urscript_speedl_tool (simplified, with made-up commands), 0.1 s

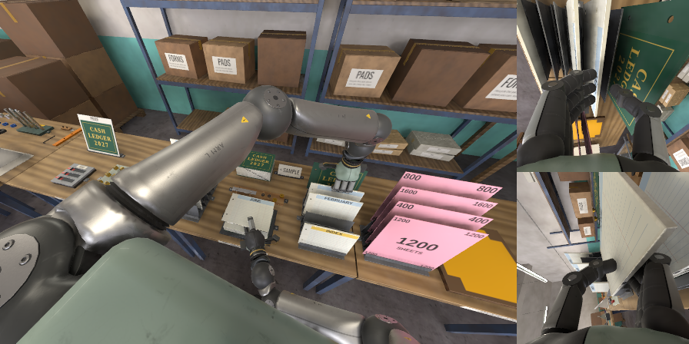R -39 689 345, -23 18 96, 4 98 -17, 0, tips 0 11 133, 23 28 147, 0 28 147, -23 28 147. L 324 547 423, 14 98 14, 21 -17 96, 21, tips 0 20 145, 23 -18 146, 0 -18 147, -23 -18 146. Base. Camera 819, 0 75 66, 100 0 0

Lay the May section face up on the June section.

right: speedl(in_tool([-0.003, 0.023, 0.007, 0.00, 0.00, 0.00]), a=5)
right: rq_move(255)
right: set_thumb([0.000, 0.000, 0.000])
right: set_index([0.000, 0.000, 0.000])
right: set_middle([0.000, 0.000, 0.000])
right: set_ring([0.000, 0.000, 0.000])
left: speedl(in_tool([0.014, -0.029, 0.093, 0.00, 0.00, 0.00]), a=5)
left: rq_move(213)
left: set_thumb([0.000, 0.000, 0.000])
left: set_index([0.000, 0.000, 0.000])
left: set_middle([0.000, 0.000, 0.000])
left: set_ring([0.000, 0.000, 0.000])
set_base([0.000, 0.000, 0.00])
